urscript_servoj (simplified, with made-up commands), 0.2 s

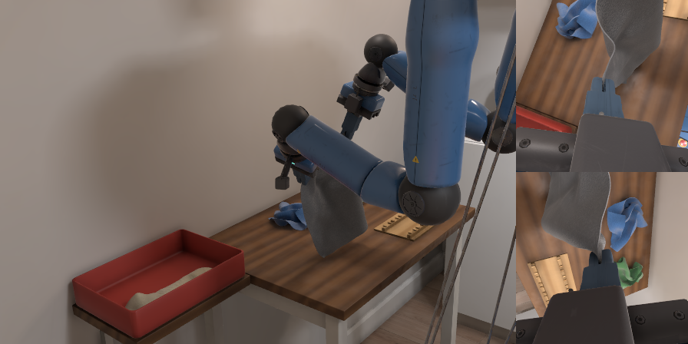R joints -17 3 125 -3 -106 -82, 475 -103 293, 38 7 -92, 92 12 38, 2. L joints -3 -6 116 34 -83 -76, 467 71 237, 36 -57 -74, -93 -21 -29, 2. Torso joints 790. Base. Camera -374 1051 702, 67 -67 -33, -72 -70 -5
right: servoj([-0.3041, 0.0442, 2.1889, -0.0487, -1.8430, -1.4249])
right: rq_move(250)
left: servoj([-0.0549, -0.1113, 2.0237, 0.5908, -1.4514, -1.3340])
left: rq_move(250)
set_torso([0.790])
set_base([0.000, 0.000, 0.0000])

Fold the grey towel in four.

right: servoj([-0.2977, 0.0284, 2.1931, -0.0411, -1.8331, -1.3886])
right: rq_move(255)
left: servoj([-0.1038, -0.0883, 2.0854, 0.4658, -1.5336, -1.3154])
left: rq_move(252)
set_base([0.000, 0.000, 0.0004])
